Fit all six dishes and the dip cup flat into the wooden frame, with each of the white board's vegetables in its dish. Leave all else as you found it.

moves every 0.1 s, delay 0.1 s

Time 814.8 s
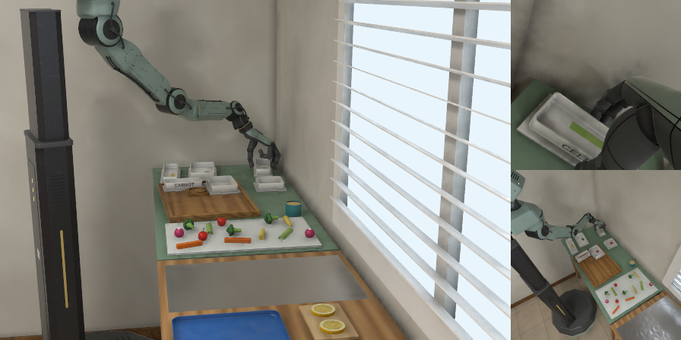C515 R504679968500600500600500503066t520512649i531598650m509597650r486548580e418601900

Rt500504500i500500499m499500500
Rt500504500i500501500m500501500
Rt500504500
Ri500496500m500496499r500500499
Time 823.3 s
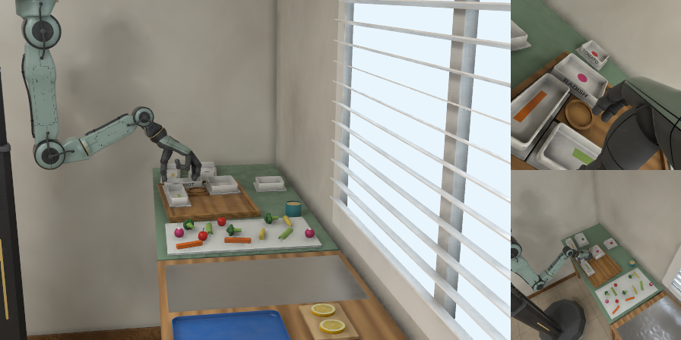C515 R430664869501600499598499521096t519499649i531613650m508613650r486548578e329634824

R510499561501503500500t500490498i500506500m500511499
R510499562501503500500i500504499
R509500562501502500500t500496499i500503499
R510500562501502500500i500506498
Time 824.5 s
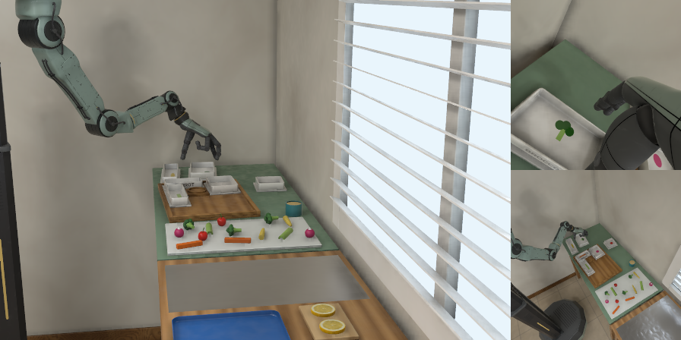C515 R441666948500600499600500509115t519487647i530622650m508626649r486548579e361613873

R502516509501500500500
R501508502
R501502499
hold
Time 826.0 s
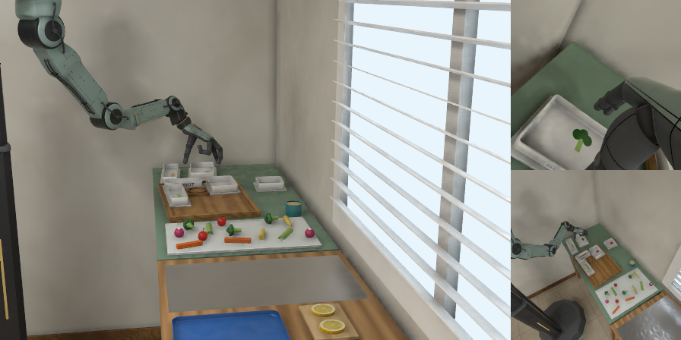C515 R441672952500600500600500509115t519487647i530622650m508626649r486548579e362611875

R500507500t500509502i500498500m500495501
R501513500t500510501i500496499m500494500
R501516500i500496500
R500515500t500504500i500497500m500496500
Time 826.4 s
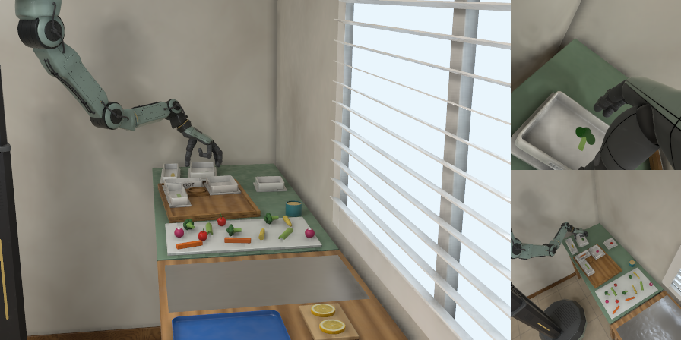C515 R442677952500600500600500509103t520497649i530618650m508620650r486548579e362611875

R500509500t500504500i500495500m500495500
Rt500500501m500495500
R500500500i500501500m500495500
Rt500502500i500499500m500499500
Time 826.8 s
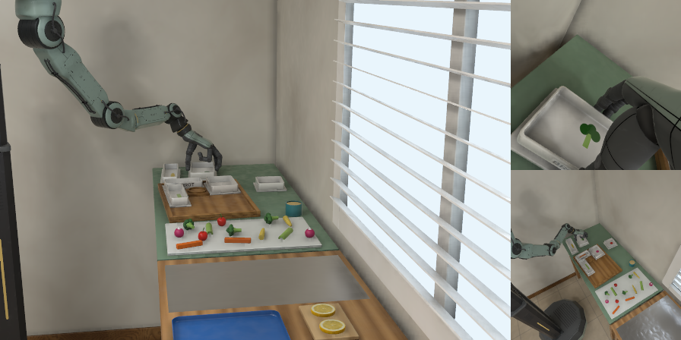C515 R442679952500600500600500509101t519496649i530616650m508616650r486548579e363610876

Rt500510501i500496501m500498501r500500499
Rt500516501i500492501m500495500r500500496
Rt500518501i500492501m500492500
Ri500492501r500500496
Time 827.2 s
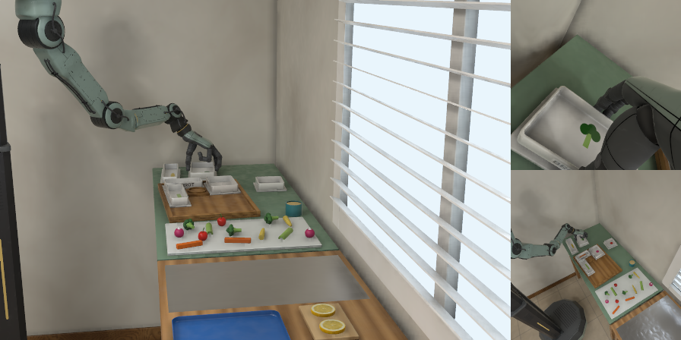C515 R441679952500600500600500509097t519499649i531615650m508615650r486548576e362611875

R500497500r500500497
R500484500r500500497
R501468498500501500500t501516501r500501497
R501457487500504500500
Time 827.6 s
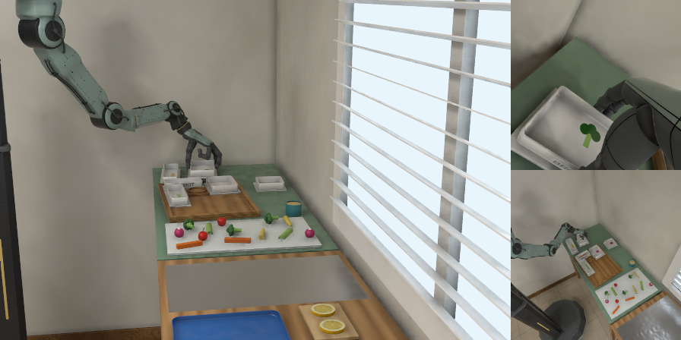C515 R442673952500600500600500508097t519499649i531615650m509615650r486549573e362611875

R501453474500508500500i499492501r500501497
R503467456500513500500
R504486441500518501500r500501497
R504498435500520501500
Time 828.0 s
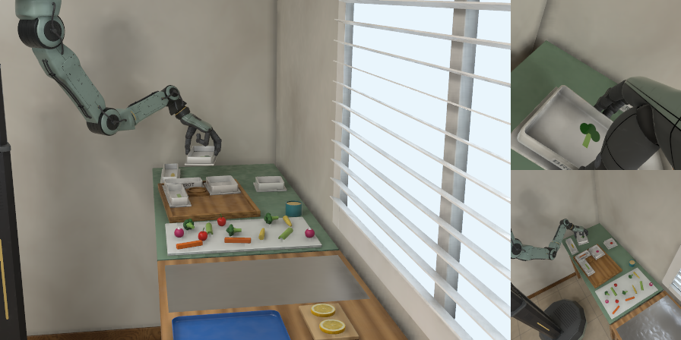C515 R443659934500600501599500489097t520499649i530615650m509615650r486550569e360618866

R505499434499520500500
R504500433499520500500r500501499
R504499434499520500500
R504499434499520501500
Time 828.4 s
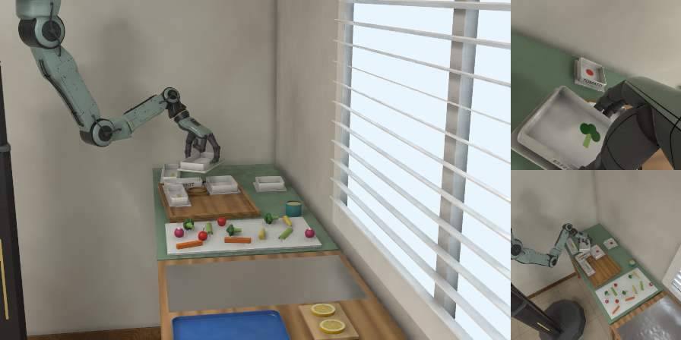C515 R445659905500600501592500460097t520499649i530615650m508615650r486551568e356624854

R504499434499520501500
R504500434499520500500
R505499434499520500500
R504499434499520500500
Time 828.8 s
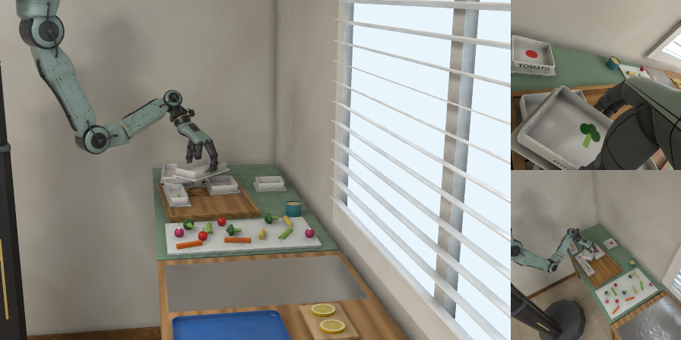C515 R447659876500600501576501435097t520499649i530615650m508615650r486551568e355627844

R504499434498520500500
R504499434498521500500
R504499434499521500500
R504499433499520500500
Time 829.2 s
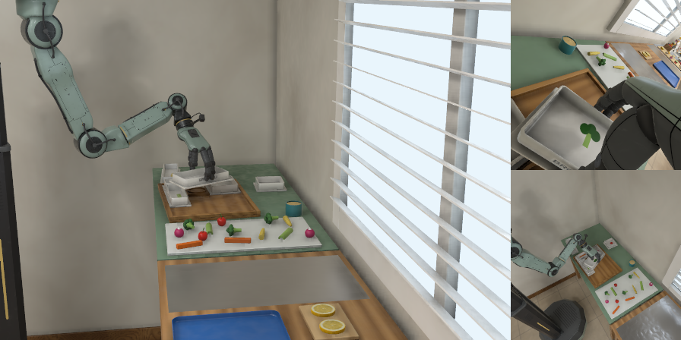C515 R449659847500600501552501415097t520499649i530615650m508615650r486551568e355629836

R504500434499520500500
R504506439499518500500
R503512447499516500500
R502520467499510500500
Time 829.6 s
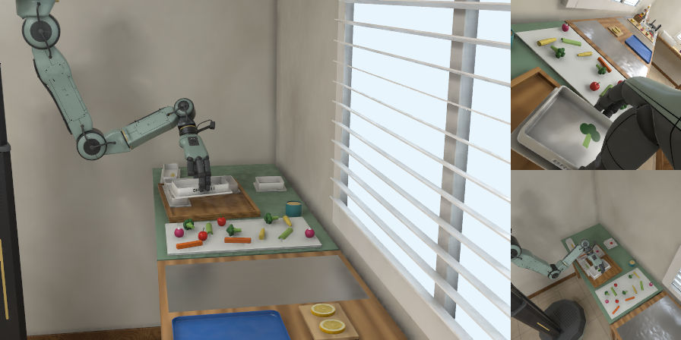C515 R451663821500600501527501404097t520499649i530615650m508615650r486551568e358628830

R501525488499504500500
R500518498t499516501i500491501
hold
hold
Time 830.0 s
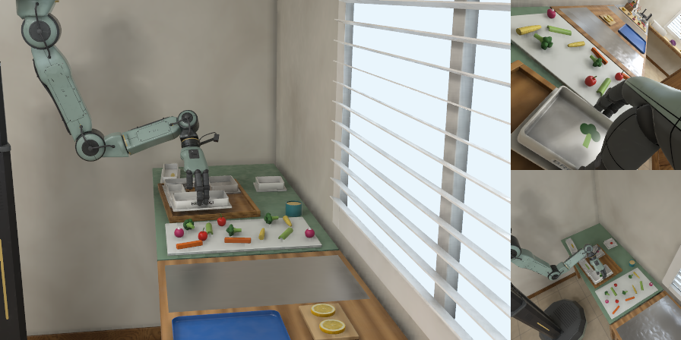C515 R452670818500600501523501403097t519499649i531615650m509615650r486551568e358629829

hold
R500499500
hold
R500500501499500500500
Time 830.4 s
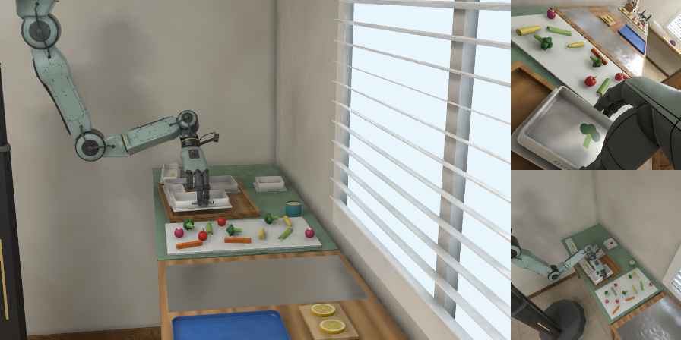C515 R452670818500600501523501403097t519499649i531615650m509615650r486551568e358629829

R500504501
R500506501499500500500
R500506500
R500504499
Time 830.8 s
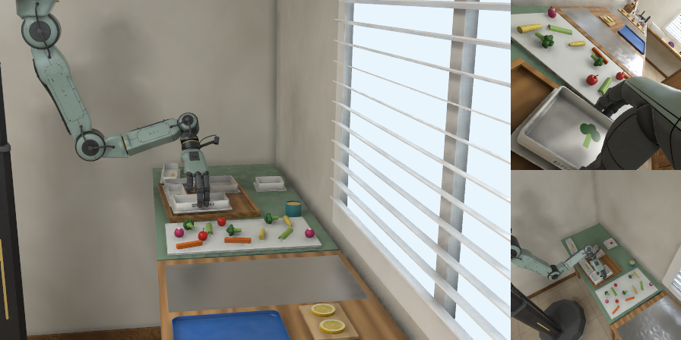C515 R452673818500600499524499403097t519499649i531615650m509615650r486551568e357629829

R500503498
R500503497t501516501
R499504498
R499504499
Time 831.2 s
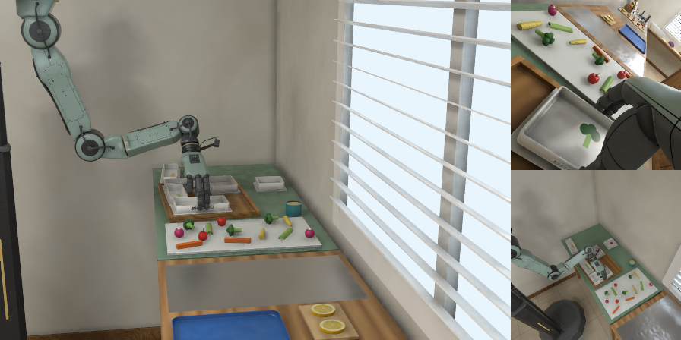C515 R452675817500600499523499403097t519499649i531615650m509615650r486551568e357629829

R498504499
R498502500
hold
R499500500
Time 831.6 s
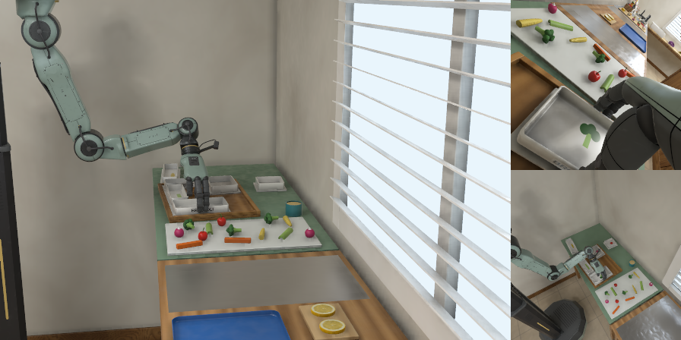C515 R451676817500600499523499403097t519499649i531615650m509615650r486551568e356629829

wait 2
Rt501509501i500495501m500496500
Rt500501500i500499500m500499500
Rt500499500i500501500m500501500
hold
Rt500499500i500501500m500501500
Ri500501500m500501500
R500497500t500496500i500505500m500505500
R500493500t500493500i500507500m500508500r500498505
R500488500t500492499i500507499m499508500r500497508
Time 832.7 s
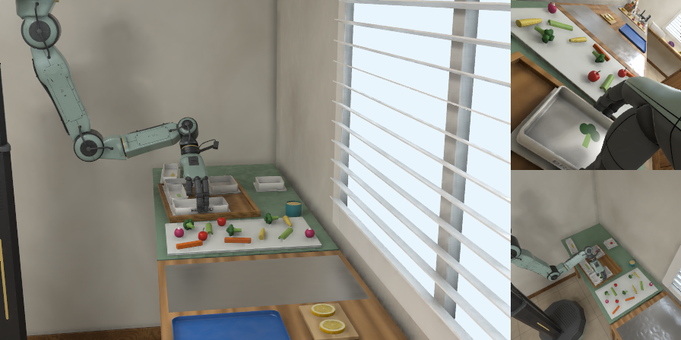C515 R451675817500600499523499403107t520494649i531620650m509619650r486551568e356629829

R500486500r500498509
R500485500r500499507
R500487500t500499500
R500493500
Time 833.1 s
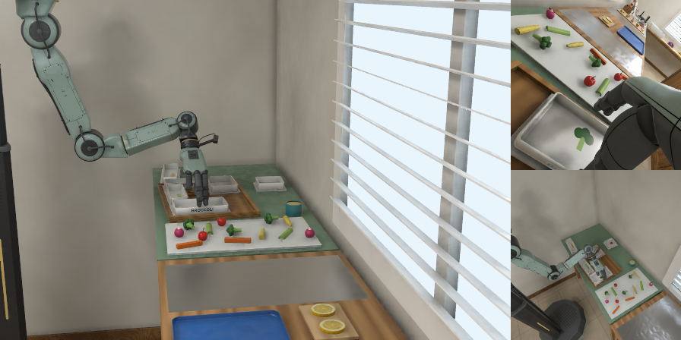C515 R451669817500600499523499403115t519488648i531621651m508626650r486548578e357629829

R500498500r500500501
hold
hold
B501500500
B509500500
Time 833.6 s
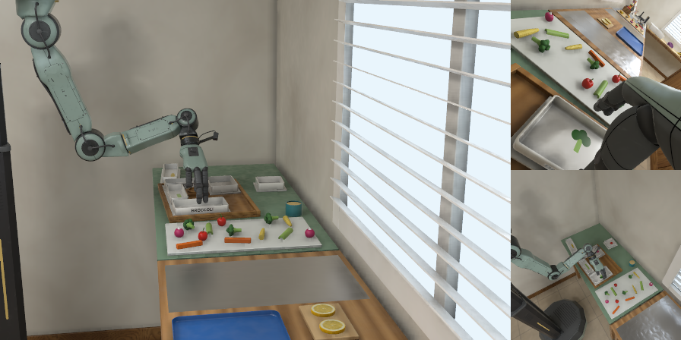C515 R451668817500600499523499403115t520487648i531620651m508626650r486548579e358629829

B522500500
B534500500
B539500500
B535500500
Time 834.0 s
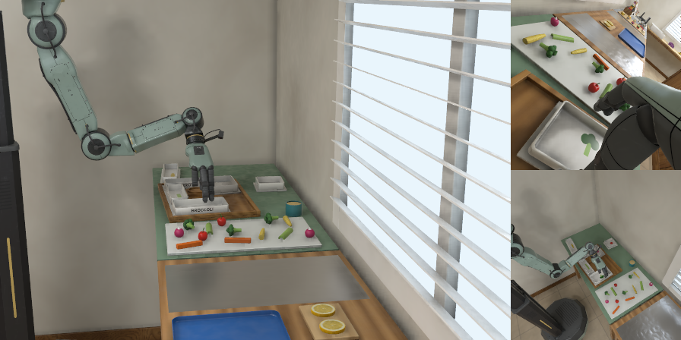C515 R461668822500600499524499403115t520487648i531620651m508626650r486548579e369629835

B523500500
hold
hold
hold
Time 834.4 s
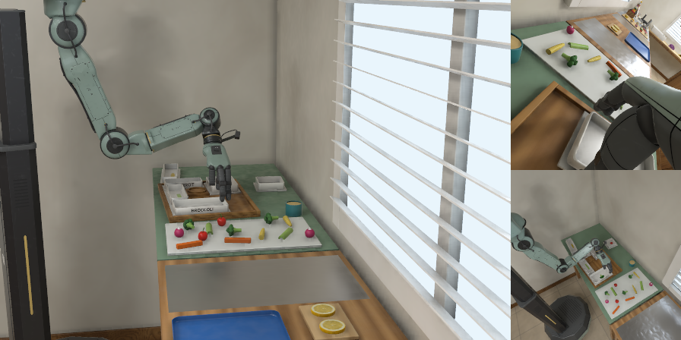C515 R469668826499600499523499403115t520487648i531620651m508626650r486548579e375629837

hold
hold
hold
hold
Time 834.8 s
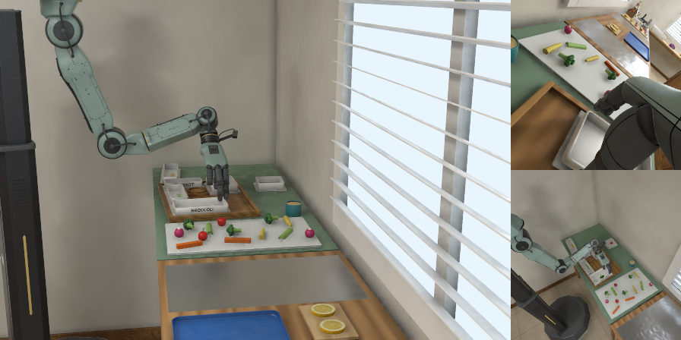C515 R468668826499600499523499403115t520487648i531620651m508626650r486548579e374629837

hold
hold
hold
R506501510500495500500
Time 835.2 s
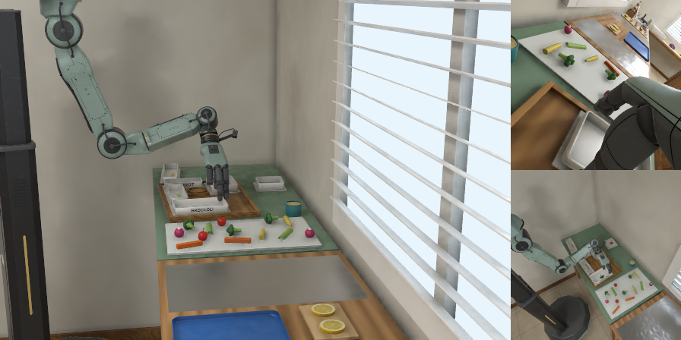C515 R468668825500600499523499403115t520487648i531620651m508626650r486548579e374629837

R512500521500489500500
R519499534500481500500
R526499544500476500500
R529500551501473500500
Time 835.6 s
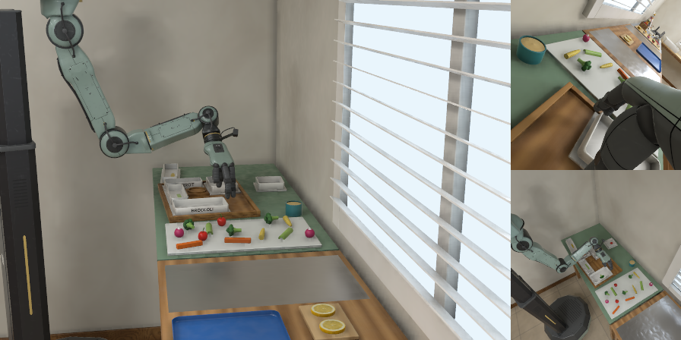C515 R474668837499600499544499410115t520487648i531620651m508626650r486548579e377627841

R531500553501471500500
R531500554501470499500
R531499554501470499500
R531499553501471499500
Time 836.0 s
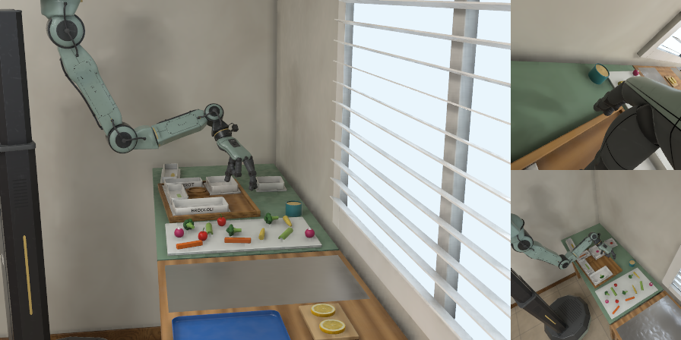C515 R488668861499600499578500438115t520487648i531620651m508626650r486548579e383624847

R531499554502471499500
R531500553502471500500
R530500552501471500500
R529501549501473499500
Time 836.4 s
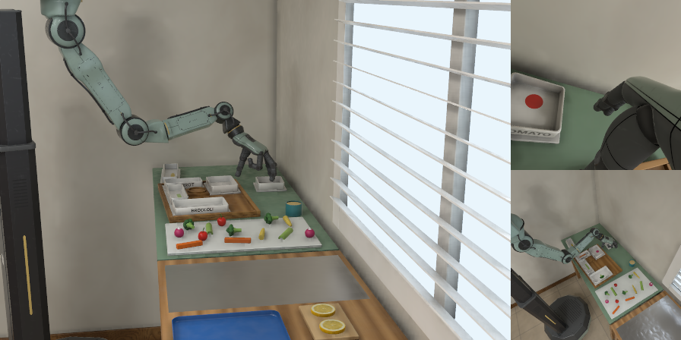C515 R501668885499600499598501478115t520487648i531620651m508626650r486548579e394617854

R526503544502476499500
R519506532502482499500
R511509519502489499500
R505506509501495499500
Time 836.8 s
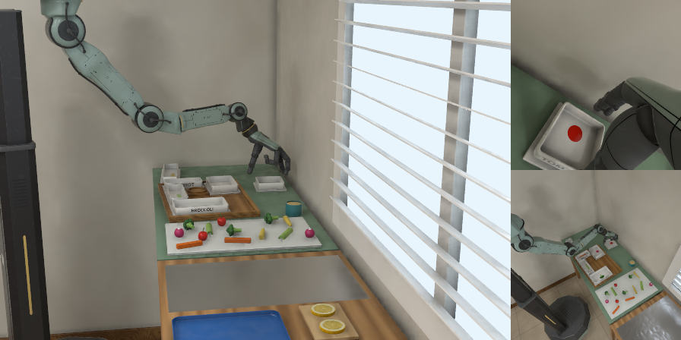C515 R511670902499600499599501510115t520487648i531620651m508626650r486548579e404608859

hold
hold
hold
R500508500t500506501i500501499m500498500
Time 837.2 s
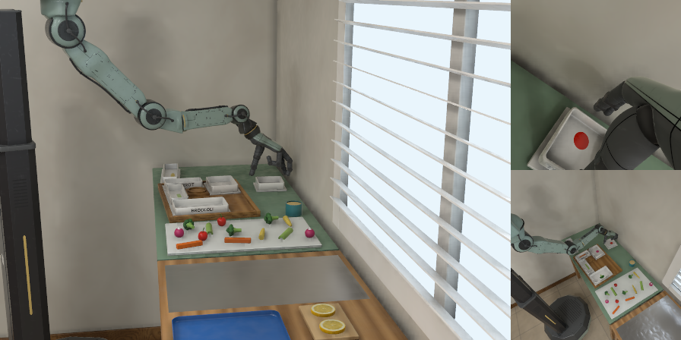C515 R511671903500600500599500513115t520487648i531620651m508626650r486548579e404608859

R500515500t500509501i500498499m500495500
R500517499t500508501
R500515499t500506500m500495500
R500509500t500505500i500498499m500495500
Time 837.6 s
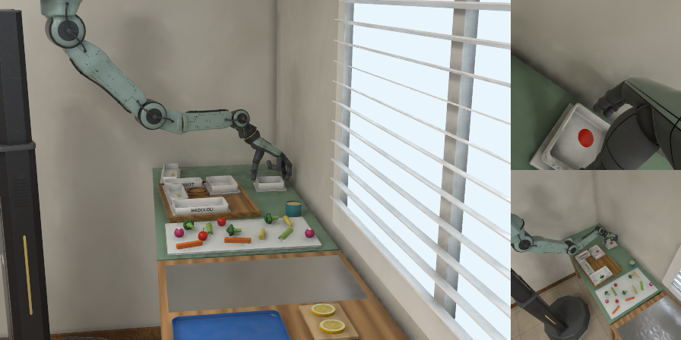C515 R512677903500600500599500513105t520496649i531618650m508621650r486548579e405607859

R500503500t500504500i500495500m500495500
Rt500501500i500494500m500495500
Ri500499500m500495500
Rt500506501i500498501m500499500
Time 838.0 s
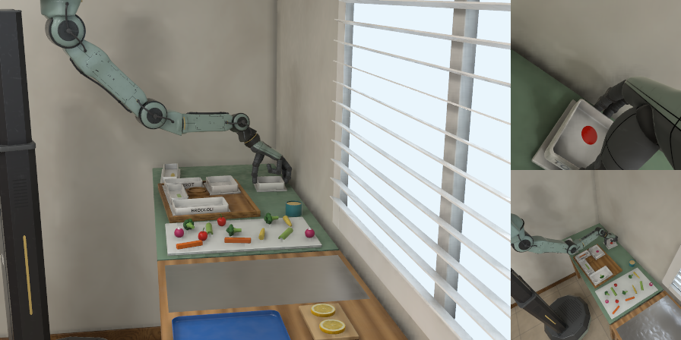C515 R512679903500600500599500513100t519497648i531615650m508616650r486548579e405607859

Rt500513501i500496501m500498500r500500498
Rt500519501i500492501m500495500r500500496
Rt500519501i500491501m500493500
Rt501517501i499490501m500492500r500500496
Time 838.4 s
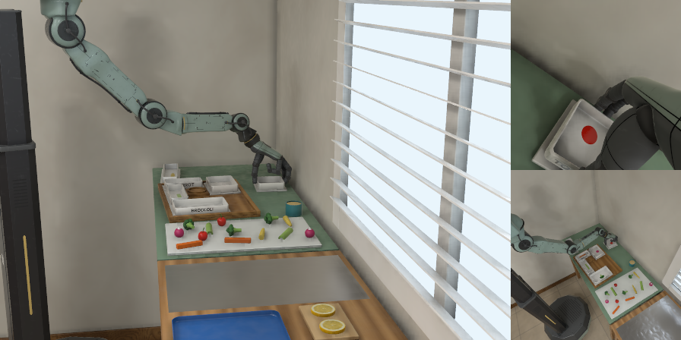C515 R511679903500600500599500513097t519500649i531616650m508616650r486548576e405607859

Rr500500497
R500497500r500500497
R499485500r500501497
R498471498
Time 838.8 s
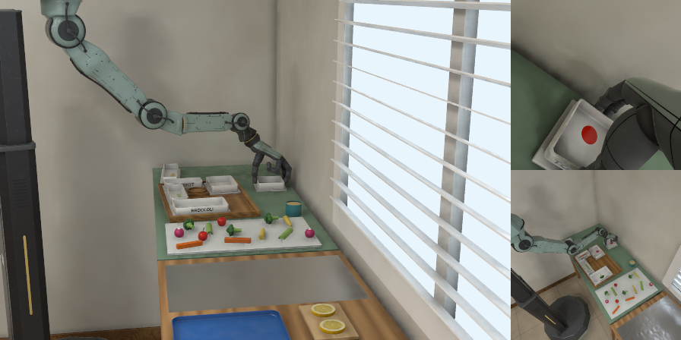C515 R511677903500600500599500513097t519500649i531615650m508616650r486549572e404608859

R491467492r500501497
R484471486501499500500
R482474483r500501497
R478478477500499501500
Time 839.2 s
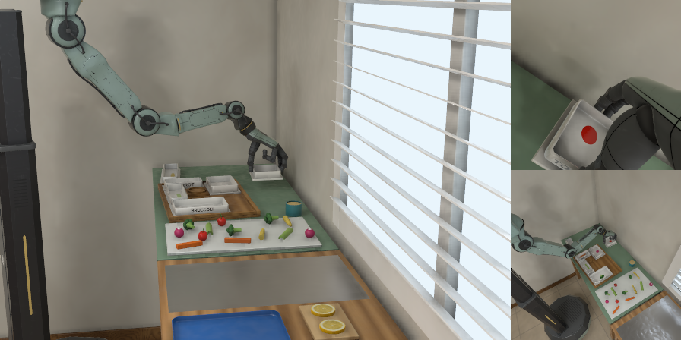C515 R506663898501600501599499514097t519500649i531615650m508616650r486550569e397614855

R470486471499498501500
R463492466r500502499
R458496461500498500500
R454499457500497501500
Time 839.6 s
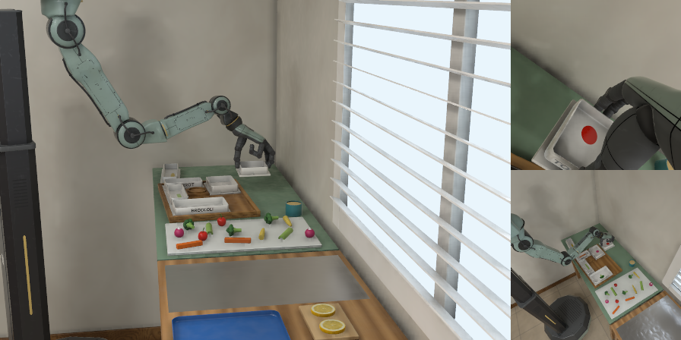C515 R490659883501600500599499516097t520500649i531615650m508616650r486552567e382625845

R453500455500497501500
R454500456500497501500
R454502457499497501500
R455505459499498501500
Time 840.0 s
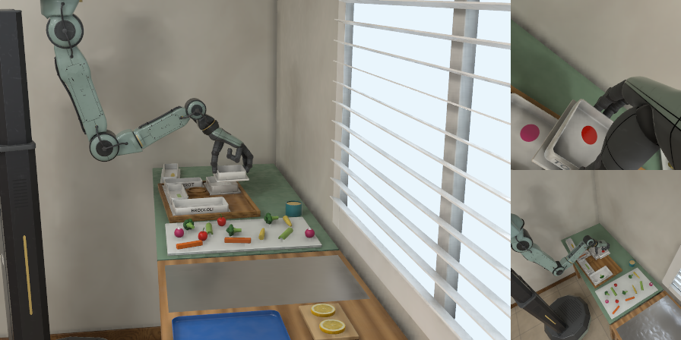C515 R470659863501600500598499521097t520500649i531615650m508616650r486552567e362632835

R459510462500498501500
R465516467500498501500
R478522478
R490523490
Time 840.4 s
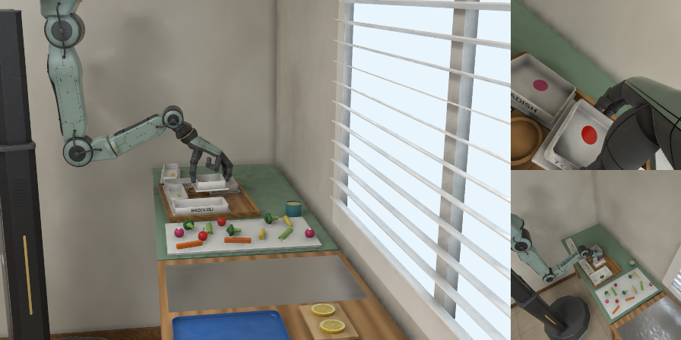C515 R455666849501600501597499523097t520500649i531615650m508616650r486552567e345634831

R497515497499500501500
hold
hold
R499499500
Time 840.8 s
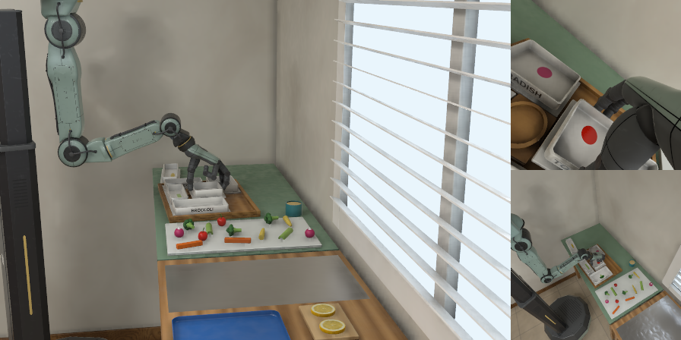C515 R454670849500600500597500523097t520500649i531615650m508616650r486552567e343634830

hold
hold
R500501500
R499505500499499500500
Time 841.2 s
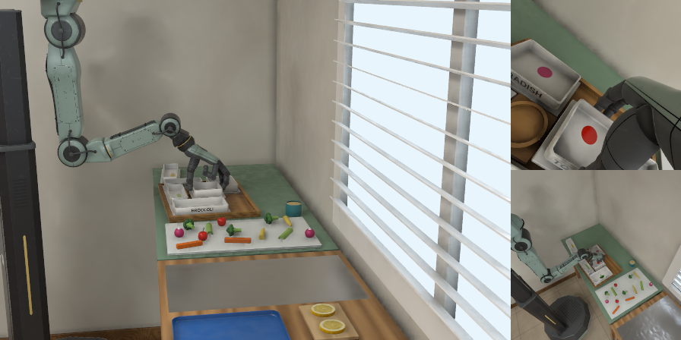C515 R454670849500600500597500523097t520500649i531615650m508616650r486552567e343634830

R499506500
R499505500
R499505500
R500504500
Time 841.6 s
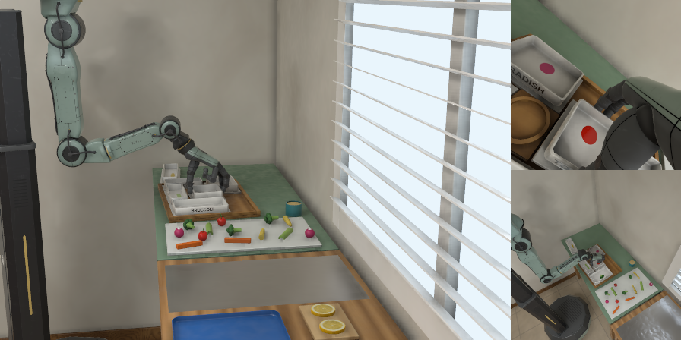C515 R454673849500600499597500524097t520500649i531615650m508616650r486552567e342634830

R500504500
R500505500
R499505500
R500503500
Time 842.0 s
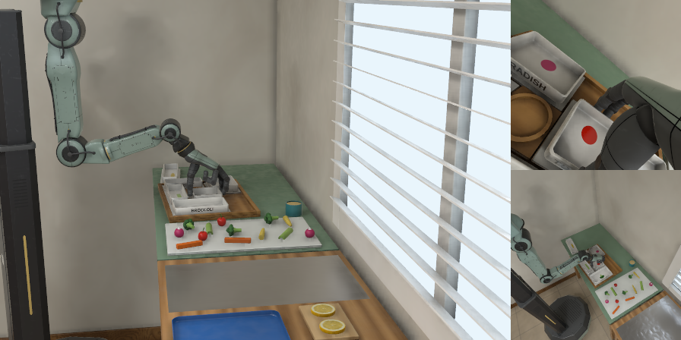C515 R454676849500600499597500524097t520500649i531615650m508616650r486552567e341634830

R500502500
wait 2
Rt501512501i500493501m500495500
R500500500t500503500i500498500m500498500
Rt500499500i500501500m500501500
hold
Rt500499500i500501500m500501500
Ri500501500m500501500
R500497500t500498500i500502500m500503500
